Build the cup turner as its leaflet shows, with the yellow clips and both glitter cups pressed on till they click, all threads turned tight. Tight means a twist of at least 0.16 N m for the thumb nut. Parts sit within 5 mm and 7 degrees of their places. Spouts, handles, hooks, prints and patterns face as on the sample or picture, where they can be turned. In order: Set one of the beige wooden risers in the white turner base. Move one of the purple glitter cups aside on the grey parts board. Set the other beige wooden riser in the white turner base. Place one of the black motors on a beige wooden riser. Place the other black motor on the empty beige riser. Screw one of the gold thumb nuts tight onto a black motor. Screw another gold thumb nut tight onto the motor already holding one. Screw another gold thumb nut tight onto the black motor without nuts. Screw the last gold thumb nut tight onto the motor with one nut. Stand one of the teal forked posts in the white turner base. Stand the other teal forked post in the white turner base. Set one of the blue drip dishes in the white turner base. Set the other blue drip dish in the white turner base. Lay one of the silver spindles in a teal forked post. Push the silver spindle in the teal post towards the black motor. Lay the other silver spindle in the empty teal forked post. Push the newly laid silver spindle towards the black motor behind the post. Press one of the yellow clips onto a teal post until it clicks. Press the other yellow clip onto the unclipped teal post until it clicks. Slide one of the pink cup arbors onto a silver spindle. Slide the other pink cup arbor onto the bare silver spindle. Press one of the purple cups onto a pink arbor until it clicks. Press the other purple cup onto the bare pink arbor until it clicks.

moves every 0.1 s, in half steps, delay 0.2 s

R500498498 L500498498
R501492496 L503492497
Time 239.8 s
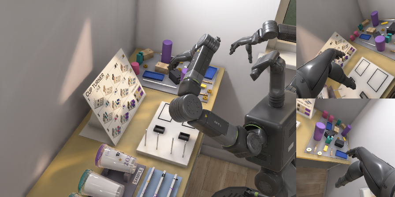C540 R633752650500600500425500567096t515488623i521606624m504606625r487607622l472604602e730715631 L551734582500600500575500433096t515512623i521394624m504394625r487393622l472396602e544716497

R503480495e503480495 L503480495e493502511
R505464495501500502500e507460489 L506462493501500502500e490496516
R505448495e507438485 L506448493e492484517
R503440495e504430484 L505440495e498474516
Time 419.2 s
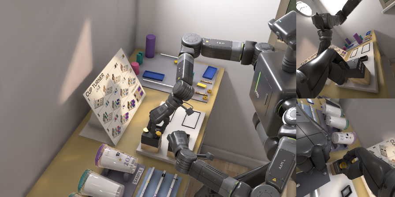C540 R523779529500600500408500461012t510533623i526562625m504559623r490543556l478542551e560720616 L545780514496584554509554417000t521456580i518455623m506457575r490460567l478461560e606748421

R502498492t497500499i503497499m499502501
Rt495499500i504499500m499507503 Li501511495
Rt496498500i502500500m499507503 Li503510495
Rt500499500i501500500m500505501
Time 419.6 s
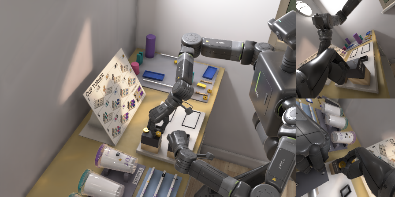C540 R523779530500600501407500462011t514532623i523564625m505554621r490543556l478542551e560719616 L545780514496584554509554416000t521456580i518457623m506457575r490460567l478461560e606748421

Rt502499499i501502499m500503500 Li502510495
Rt504491500i500508500m501511501r500499504l501498502 Li501508496
Rt506488500i499509500m501516501l500499503
R498500500t505490501m502512502r500498507l501498505 Li502509496
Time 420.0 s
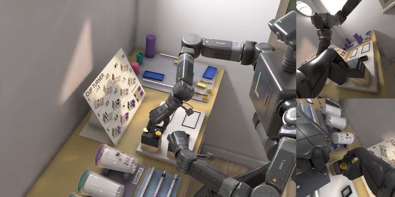C540 R523779528500600500407500462019t509529623i525565625m504562623r490543556l478542551e560719615 L545780514496584554509554417000t521456580i518455623m506457575r490460567l478461560e606748421

Rt503497501m501504501l500499503 Li502510495
Rr500500504l501498504 Li502511495
Ri499500500r500500502 Li500510495
Rt500501500r500500502l501499503 Li500511495
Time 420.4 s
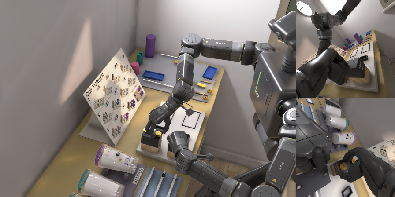C540 R523779528500600500408500462042t515518624i524573625m506576625r490541562l478540555e560719615 L544780514495584554510554417000t521456580i520454624m506457575r490460567l478461560e606748421

Rr500500502
Rr500500502 Li499512494
Li500510495
Rr500499501 Li501511495
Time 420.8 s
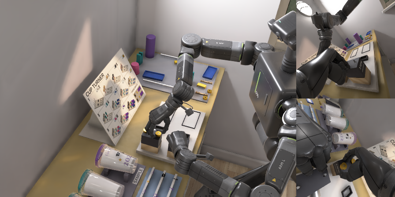C540 R523779528500600500407500462039t515519624i524574625m506574625r490541565l479539559e560719615 L544780514496584554510554417000t521456580i520455624m506457575r490460567l478461560e606748421

Li503511495
R498498501 L500522500
R500478502 L500512500i502508496
R501456506 L500498500
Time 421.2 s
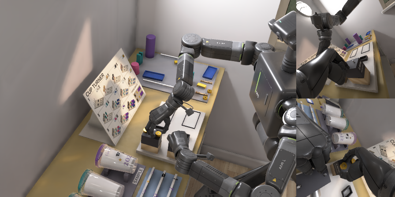C540 R523779528500600500407500462039t515520624i524574625m506574625r490540566l479539559e560719615 L545780514496584554509554417000t521456580i518456623m506457575r490460567l478461560e606748421

R509438516500492500500 L500482500i501507496
R521440532500482500500 L504468501i498507496
R537462552500472500500 L503458503i498500500
R547492564500464500500 L503460503i498495503
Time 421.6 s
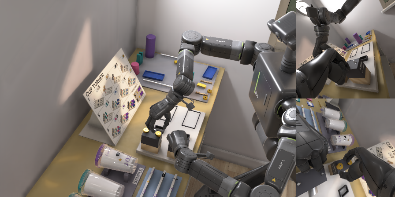C540 R524771529500600500409500459039t515520624i524574625m506574625r490540566l479539559e560716617 L544779514496585553510553416000t521456580i519462620m506457575r490460567l478461560e606747420

R549514573500460498500e540504593 L501476502i499493503
R547520572500458498500e545504590
R547518570499458498500 Li500498501
R550518569499458498500 L502498500
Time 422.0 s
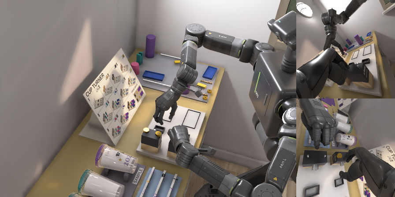C540 R532769541500600501421500439039t515520624i524574625m506574625r490540566l479539559e565715632 L545773514496585553509553416000t521456580i518456623m506457575r490460567l478461560e606745420

R550518569500458500500
R549518571500458500500 Li499498501
R549518571500458500500 Li499498501
R549518571500456498500
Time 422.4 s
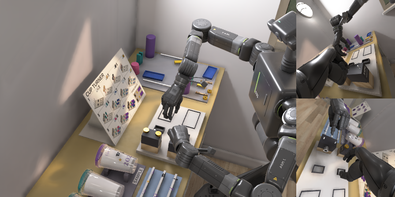C540 R541773554500600500440500420039t515520624i524574625m506574625r490540566l479539559e575716648 L545772514496585553509553416000t521456580i518454624m506457575r490460567l478461560e606745419

R549518571500456498500
R547516570500458500500
R549518571500458500500
R550518569502456500500
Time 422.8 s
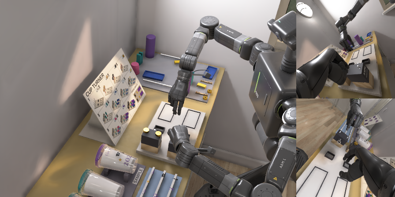C540 R550776568500600500465500406039t515520624i524574625m506574625r490540566l479539559e587717660 L545772514496585553509553416000t521456580i517453624m506457575r490460567l478461560e606745420

R548518568502456500500
R548516568500456500500
R548518568500458500500
R547518570500458500500e552496524
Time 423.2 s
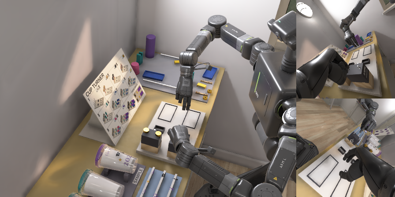C540 R559780581500600500492500400039t515520624i524574625m506574625r490540566l479539559e599719668 L545772514496585553509553416000t521456580i517453624m506457575r490460567l478461560e606745420

R548518568502458500500
R548516568500456500500
R548518568500456498500
R547518570500458498500
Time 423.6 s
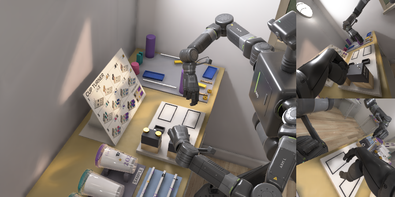C540 R568784595499600500519500402039t515520624i524574625m506574625r490540566l479539559e609719673 L545772514496585553509553416000t521456580i517453624m506457575r490460567l478461560e606745420

R545518570502458500500
R548516568502458500500
R548518567502458500500
R548518568500458498500
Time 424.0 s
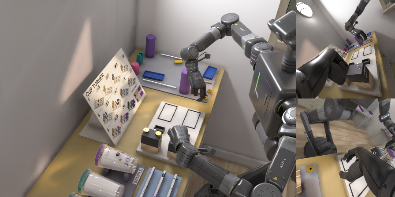C540 R577787608499600500546500411039t515520624i524574625m506574625r490540566l479539559e618720676 L545772514496585553509553416000t521456580i517453624m506457575r490460567l478461560e606745420

R546518568500458498500
R546516568502458499500
R546516568502458500500
R548518568502458500500
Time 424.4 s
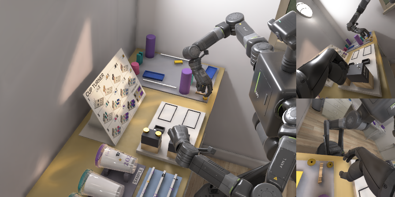C540 R586791621500600500568500427039t515520624i524574625m506574625r490540566l479539559e625719677 L545772514496585553509553416000t521456580i517453624m506457575r490460567l478461560e606745420

R548518568500458500500
R545516564500460500500
R537514552500466498500
R526510537502474499500
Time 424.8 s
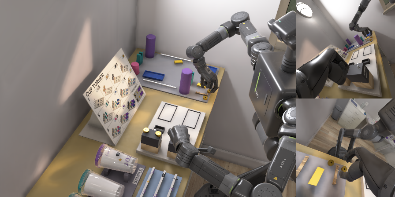C540 R595794635499600500586501449039t515520624i524574625m506574625r490540566l479539559e632718678 L545772514496585553509553416000t521456580i517453624m506457575r490460567l478461560e606745420

R514506520
hold
R500498500500500500500
hold
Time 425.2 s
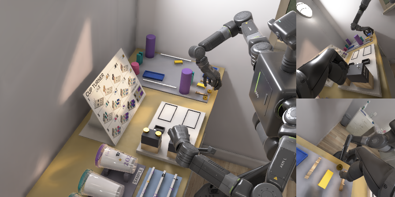C540 R600796641500600500592500462039t515520624i524574625m506574625r490540566l479539559e636717679 L545772514496585553509553416000t521456580i517453624m506457575r490460567l478461560e606745420

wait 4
R501498496 L498500500
hold
hold
hold
R500514502
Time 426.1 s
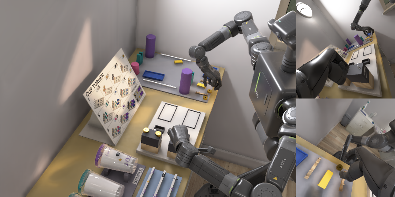C540 R600796641500600500592500462039t515520624i524574625m506574625r490540566l479539559e636717679 L545773514496585553509553416000t521456580i517453624m506457575r490460567l478461560e605745420

R499530504500498498500
R500542502
R498540500
R498526500
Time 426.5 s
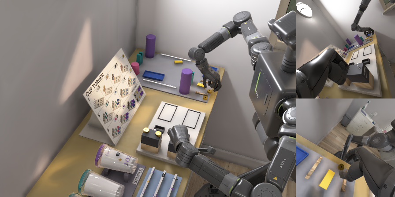C540 R600800642500600500593500462039t515520624i524574625m506574625r490540566l479539559e635718679 L545773514496585553509553416000t521456580i517453624m506457575r490460567l478461560e605745420

hold
hold
R502498499t500503500i500499500m500497500
Rt500508500i500493500m500492500
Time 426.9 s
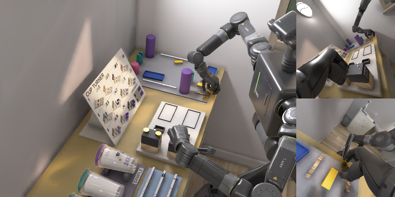C540 R599805642501600500593499463039t515520624i524574625m506574625r490540566l479539559e632719678 L545773514496585553509553416000t521456580i517453624m506457575r490460567l478461560e605745420

Rt500512500i500489500m500488500
Rt500511500i500489500m500488500
Rt500503499i500499500m500498499
Rt501516495i499495498m500494497r500501498l500501499
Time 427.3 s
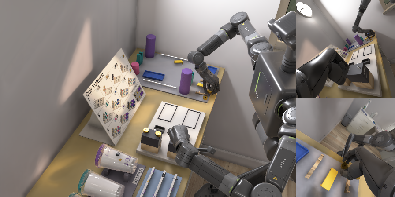C540 R600805642501600500593500463023t515527625i524566625m506565625r490540566l479539559e632719678 L545773514496585553509553416000t521456580i517453624m506457575r490460567l478461560e605745420

Rt503531487i498489495m500487493r500500497l500500498
Rt504538482i498482493m499481491l501500497
Rt504535483r500500497l501500497
Rt502528488i498485495m499482492r500500497
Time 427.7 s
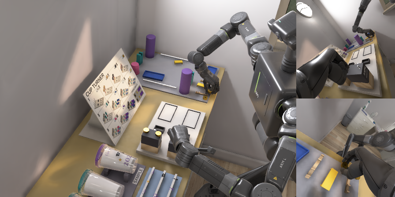C540 R600805642501600500593500463016t516532623i523563624m506564625r490540564l479539558e632719678 L545773514496585553509553416000t521456580i517453624m506457575r490460567l478461560e605745420

Rt502523491i497487496m501486494r500500497l500500498
Rr500500497l500500498
Rr500500497l500500498
hold
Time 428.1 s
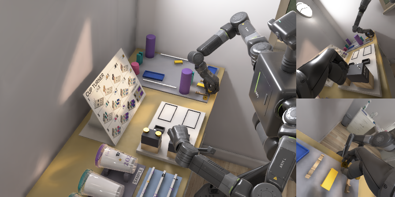C540 R600805642501600500593500463015t516533623i525563625m505563625r491540561l479539555e632719678 L545773514496585553509553416000t521456580i517453624m506457575r490460567l478461560e605745420

R499486498t502525490r500501497l500501498 L489498502500502500500
R499464498500502500500t502526489i497486495 L472494508500508500500
R494436488500506500500t502527489 L445490518500514498500e438502545
R486410472500514500500t502528488i497485495m500485493r499501499l500501499 L418486528500522498500e411500574
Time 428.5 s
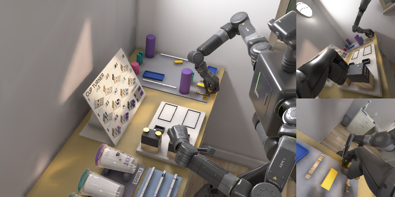C540 R599803642501600500593500463015t516533623i525563625m506563625r491540558l479540552e632719678 L544772515496585553509553416000t521456580i517453624m506457575r490460567l478461560e605745420

R474410451500522500500 L400484534500526498500e395494599
R465432430500532500500t503532485i496483493m499483492r499501499 L393484537500528498500e391486618
R458458416500538500500t504535483i496481493m499481491r500501499l500501500 L402494535499524498500
R457476410500542500500r500502499 L422514525499518498500
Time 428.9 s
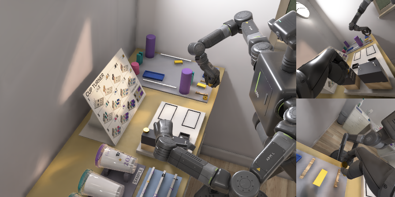C540 R596788636500600500588500453015t516533623i525563625m506563625r490541557l478541551e636717679 L529770520505585553497553416000t521456580i517453624m506457575r490460567l478461560e590745432

R456482408500544500500i496481492 L447534516498512500500
R458484406498544500500m500482491 L474548504500506500500
R456484406498544500500 L494546499
R458484408500544502500e445500487 L501536494
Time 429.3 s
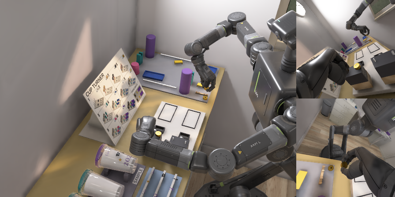C540 R588784619501600501572500431014t516533623i525562625m506562625r490543556l478542551e627718678 L515774525513585552488553416000t521456580i517453624m506457575r490460567l478461560e575743454

R456486408500544502500 L503524497
R456486408500544502500 L500518498
R456486408498544500500t503534484i497482493m500483492 L502514500
R456486408500544502500
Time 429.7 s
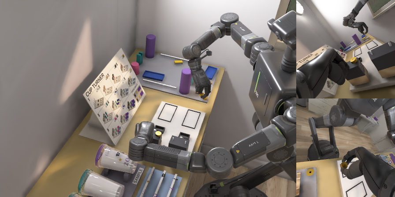C540 R579781602501600500550500413015t516532624i524562625m506562625r490543556l478542551e617719675 L515780525513584552487553416000t521456580i517453624m506457575r490460567l478461560e574745458

R455486410500542502500 Li500498501
R454486407500544502500e433494468
R454484407498544501500t504532484i495484493
R454484407500544502500t504532485m498483491
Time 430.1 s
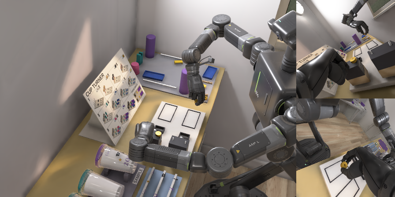C540 R571779584501600500524500403015t515532624i526562625m507563625r490543556l478542551e605720671 L515780525513584552487554417000t521456580i517453624m506457575r490460567l478461560e574745459

R455486410500542502500
R455486410500544502500 Li499499500
R455486410500544502500t505534484i496482493
R454484407500544502500t505535483m500482491 Li499500500
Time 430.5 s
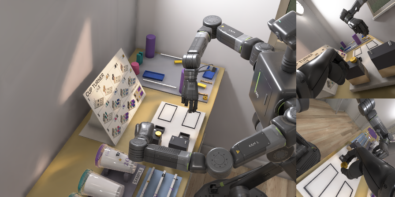C540 R562776567501600500495500400015t515532623i524562624m506562625r490543556l478542551e591718663 L514780525513584552487554417000t521456580i517452625m506457575r490460567l478461560e574746458

R453486409500544502500e429484426
R454484407500544502500
R455486410500544502500
R455484410500544502500 L502510500
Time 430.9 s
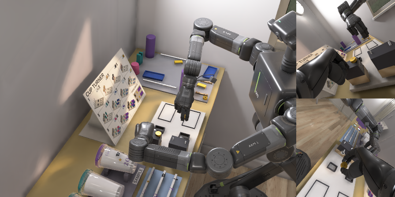C540 R554774549501600500467500406015t516532624i524563625m507562625r490543556l478542551e578716650 L515780525513584552487554417000t521456580i517452625m506457575r490460567l478461560e574746458

R453484411500544502500
R455484412500544500500
R461494421500538500500e462496407
R472510442498528501500t503535483i497481492m498483492
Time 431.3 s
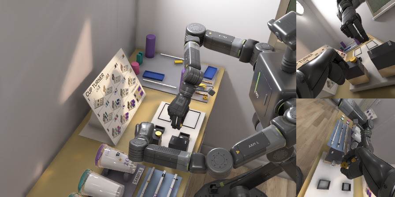C540 R545771532501600500442500419015t516532624i524563625m507562625r490543556l478542551e566715633 L514780525513584552487554417000t521456580i517451625m506457575r490460567l478461560e574746458

R485520468500518502500 Li500501500
hold
hold
R500498502 Li500502499
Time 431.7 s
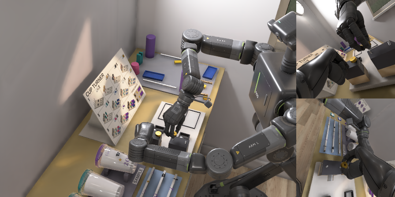C540 R540773522501600500429500430014t516533623i524562625m505562625r490543556l478542551e561716619 L514781524513584552487554417000t521456580i517451625m506457575r490460567l478461560e574746458

hold
Li500503499
R501498502 L504516501i501504499
L504518501i501505498
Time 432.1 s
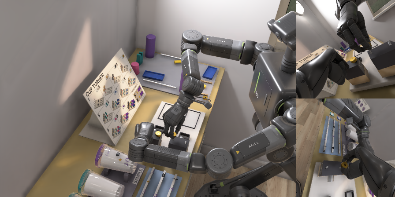C540 R540773522501600500428500430014t516533623i524562624m505562625r490543556l478542551e560716618 L514780525513584552487554417000t521456580i517451625m506457575r490460567l478461560e574746458

Li500503499
L503518503
Li500502499
Li500504499
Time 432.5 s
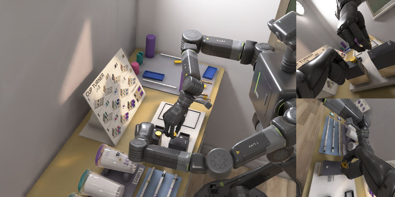C540 R540773522500600500428500430014t516533623i524562624m505562625r490543556l478542551e560716618 L514781524513584553487554417000t521456580i517451625m506457575r490460567l478461560e574746458

hold
R500500502 L502520500i500502499
R501504502498500500500 L502524500i500503499
R501506504496500499500
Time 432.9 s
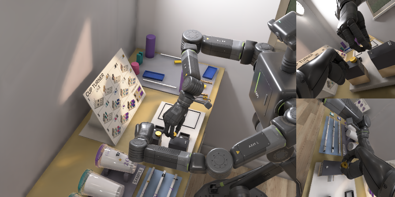C540 R540773522500600500428500430014t516533623i524562624m505562625r490543556l478542551e560716618 L514781525513584553487554417000t521456580i517451625m506457575r490460567l478461560e574746459

R501508504 Li500503499
R499508504499500498500 Li501506498
R500510502499500498500 L503524503
R500512502
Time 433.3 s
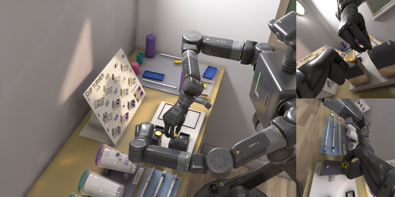C540 R540774522501600498428499430014t516533623i524562624m505562625r490543556l478542551e561717619 L514781524513584553487555417000t521456580i517450625m506457575r490460567l478461560e574746459

R500512502i496480491 Li501505498
R500512502 L503526503i501506498
R500512502 Li501505498
R500512500
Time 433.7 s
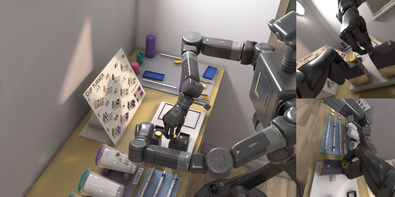C540 R540777522502600498428499430014t515533623i524562624m505562625r490543556l478542551e561719619 L514781525513584553487555417000t521456580i517452625m506457575r490460567l478461560e574746459

R500506500
Li500504499
Li500504499
hold
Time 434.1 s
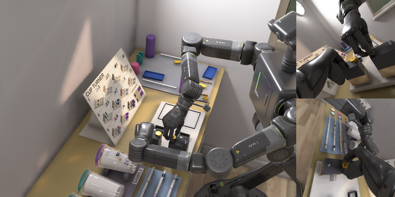C540 R540778522501600498428499430014t515532623i524562624m505562625r490543556l478542551e561720619 L514781525513584553487555417000t521456580i517453624m506457575r490460567l478461560e574746459

Rt503529488i497484494m500486493
Rt501512497i499494498m500494498 Li500504499
Rt500499500i500501500m500501500
Rt500499500
Rt500499500i500502500m501502500 Li501505498
Rt501499500i500502500m500502500
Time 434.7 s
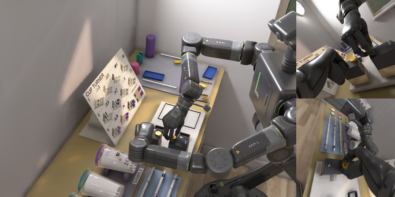C540 R540778522501600498428499430017t515531624i524563624m504563625r490543556l478542551e561720619 L514781525513584553487555417000t521456580i517451625m506457575r490460567l478461560e574746459

Rt501495500i500505500m500505500r500499501l500500501 Li501506498
Rt501494500i500506501m501505500r500498503l501498503
Rm502505500r500497505l501498505
Rt500498500i500501500m502501500r500498506l500499503 L503526503i501507498
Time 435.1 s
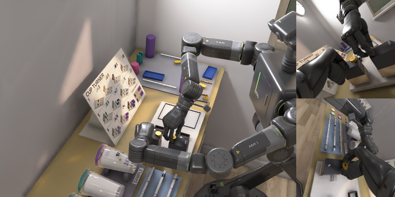C540 R540779522502600498428500430022t515528624i524566624m504566625r490543556l478542551e561720619 L514781524513584553487555417000t521456580i517450625m506457575r490460567l478461560e574746459

R497498505i500499500l500500502
R492496525501500502500l500500502 Li501507497
R489494547505500503500r500500502
R504496552r500500502 Li501508497
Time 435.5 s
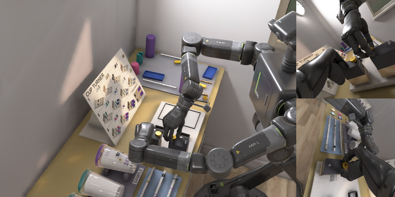C540 R540779522502600498428500430031t515524624i524569625m507570625r490540562l478540555e561720619 L514781525513584553487555417000t521456580i517451625m506457575r490460567l478461560e574746459

R525500543r500500502l500500502e513490534
R549500511i499493499r500500502
R562500479i500489499 Li501509497
R557500449i501489498l501500501
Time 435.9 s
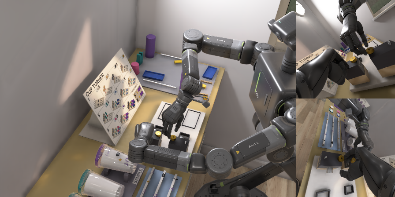C540 R540778530500600500428500431034t515524624i524577626m507569625r490540565l478540557e563719626 L514781525513583554487555417000t521456580i517451625m506457575r490460567l478461560e574746459

R545500430499492498500i505485498
R524500430i507482497 L505526497i501506498
R504500437i509482497m500501500 L505526495i501505498
R489502477i505476496m501498500 L506524493i500503499
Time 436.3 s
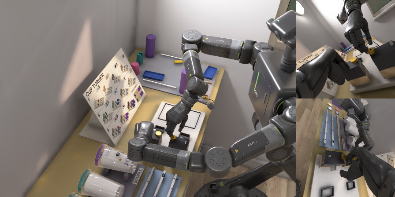C540 R543778529498600502424500435034t515524624i516577626m505569625r490540566l479540559e562719622 L514780526514584553487555417000t521456580i518456623m506457575r490460567l478461560e574746459

R463502528i500493499m501492499e509492533 Li501506498
R469500556i500506502m501496500 L503522503
R490502561i500507502m501496500 L503524503
R523504544i498499500m501500500 L504526501i502509497
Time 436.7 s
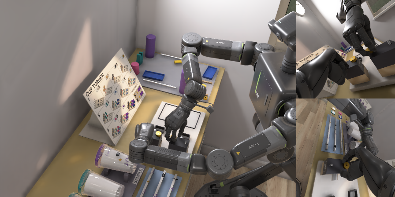C540 R541778522500600500428500430027t515524624i525562624m506571625r490540566l479540559e561719619 L514781524512584553487555417000t521456580i517450625m506457575r490460567l478461560e574746459

R550502514i497493499m500501500 Li502509497
R561500475i498492499 Li501509497
R558500446i500491498
R539500429i503492498m500501500
